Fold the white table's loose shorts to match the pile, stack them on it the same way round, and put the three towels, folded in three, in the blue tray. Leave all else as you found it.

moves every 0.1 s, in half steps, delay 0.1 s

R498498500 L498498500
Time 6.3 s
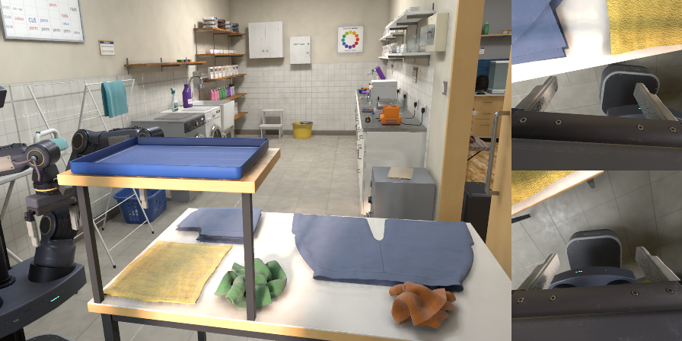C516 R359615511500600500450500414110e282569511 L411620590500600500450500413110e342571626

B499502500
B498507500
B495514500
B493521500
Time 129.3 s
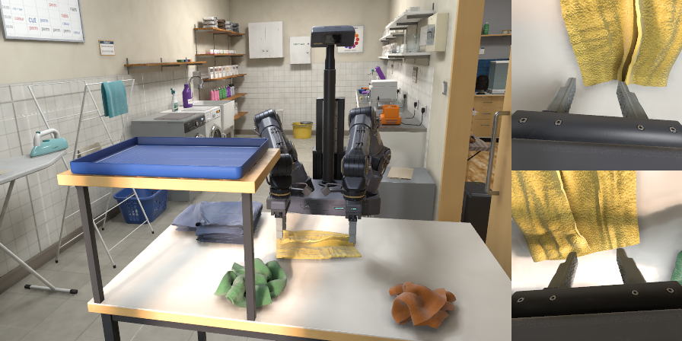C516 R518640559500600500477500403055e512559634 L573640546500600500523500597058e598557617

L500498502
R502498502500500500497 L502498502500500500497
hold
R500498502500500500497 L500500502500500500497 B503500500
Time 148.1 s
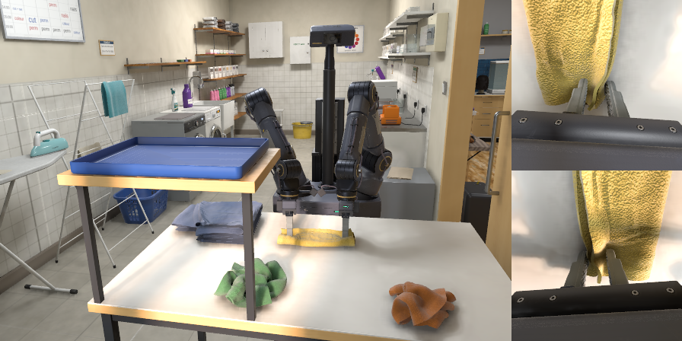C516 R527652583499599485490485402027e504540644 L575653575497599486523515596026e600535630

R501506506502500500495 L503506507502500500495
hold
R501506506502500500495 L503506507502500498495
hold
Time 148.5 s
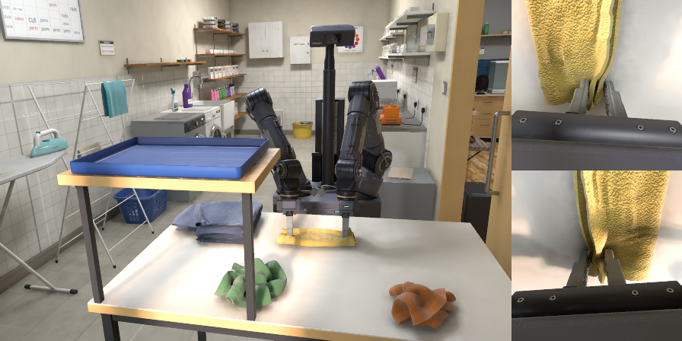C516 R527652583499599485490485402019e504540644 L575653575496599485523515596018e600535630

hold
hold
R501508506504500501495 L503506507502500500495
hold
R500508508502500498495 L503508505502500498495
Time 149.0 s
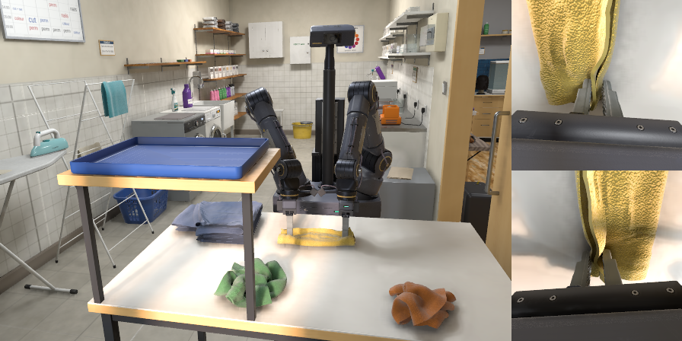C516 R527652583498599485490485402016e505540644 L575652575496599485523515596015e600535630

R500508508502500498500
hold
R501508506
R501508506504500501496 L503506505502500498497
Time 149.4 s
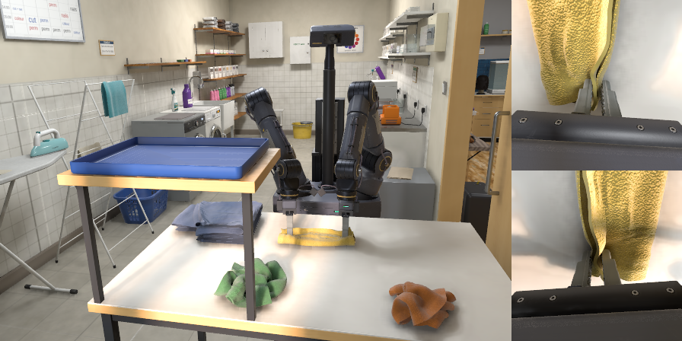C516 R527652583499599485490485402014e504540644 L575652575496599485523515596012e600535630

R501508506504500501505 L503506505502500498505
L503508505
R500508508502500500505 L503508505502500500505
hold
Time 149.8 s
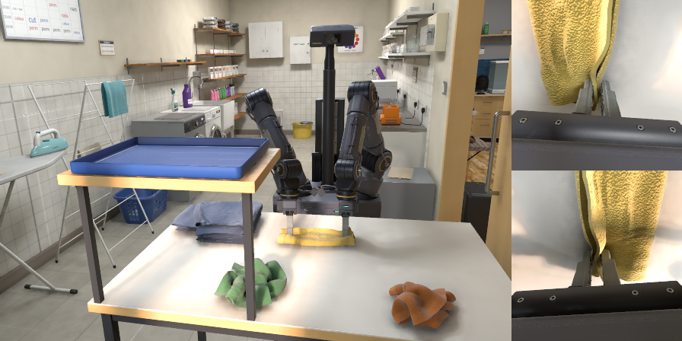C516 R528652583499599485490485402013e504540644 L575652575497599485523515596010e600535630

hold
hold
R499498504 L502496502
R499486504 L502486502
